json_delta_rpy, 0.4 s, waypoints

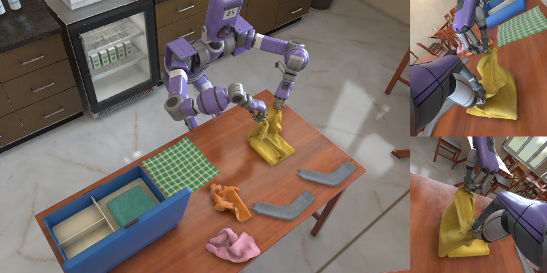R 557 -85 195, 4 7 -100, 46 88 8, 0, tips 14 42 124, 22 55 126, 4 59 124, -12 52 121. L 556 58 187, 4 -7 -100, -45 89 -8, 0, tips 15 -38 125, 21 -52 126, 4 -52 125, -13 -47 121. Base. Camera 1343 -1045 1486, -49 41 -77, 61 79 3

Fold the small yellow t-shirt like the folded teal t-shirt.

{"right": {"position": {"x": 46.5, "y": -1.7, "z": -14.5}, "rotation": {"roll": -0.6, "pitch": -0.1, "yaw": -4.2}, "thumb": {"thumb_x": 2.1, "thumb_y": 15.3, "thumb_z": -6.2}, "index": {"index_x": -1.1, "index_y": -10.1, "index_z": -3.8}, "middle": {"middle_x": 0.2, "middle_y": -2.8, "middle_z": -1.1}, "ring": {"ring_x": 0.0, "ring_y": 0.1, "ring_z": 0.0}}, "left": {"position": {"x": 43.0, "y": -1.2, "z": -13.7}, "rotation": {"roll": 0.5, "pitch": 0.3, "yaw": 4.2}, "thumb": {"thumb_x": 2.2, "thumb_y": -17.9, "thumb_z": -6.4}, "index": {"index_x": -1.4, "index_y": 11.8, "index_z": -4.7}, "middle": {"middle_x": -0.2, "middle_y": 3.5, "middle_z": -2.0}, "ring": {"ring_x": 0.0, "ring_y": 0.2, "ring_z": -0.1}}, "base": {"forward": -0.5, "left": 0.0, "turn_left": 0.0}}
